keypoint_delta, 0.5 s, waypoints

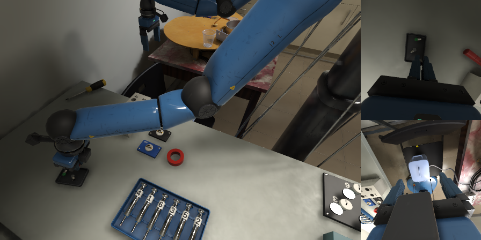R -136 430 861, 0 100 0, 42 0 91, 94. L -331 540 280, -32 95 7, 19 -1 98, 10. Base. Camera 606, 0 76 65, 100 0 0

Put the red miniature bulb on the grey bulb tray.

R501500500 L502504500495498495497498504 B500500500
